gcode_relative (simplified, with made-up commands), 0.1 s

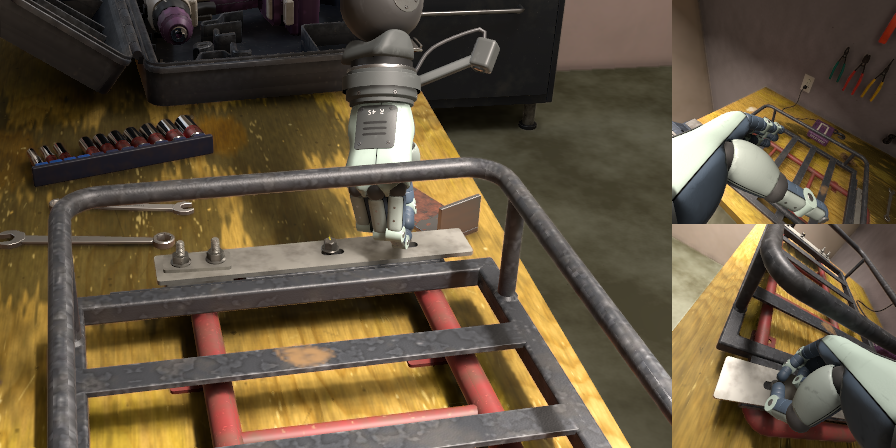R 524 -133 978, -19 9 -98, 74 66 -8, 0, tips 14 30 91, 16 46 92, 5 37 59, -8 34 53. L 517 160 1351, 33 -78 -53, -86 -48 17, 81, tips 13 10 103, 18 -89 104, 3 -89 105, -11 -90 102. Camera 1046 505 1470, -50 -71 -50, -83 56 2

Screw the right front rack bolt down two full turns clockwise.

T1 M100 (thumb) -0.1 1.0 0.0
T1 M100 (index) -0.9 -1.2 -0.9
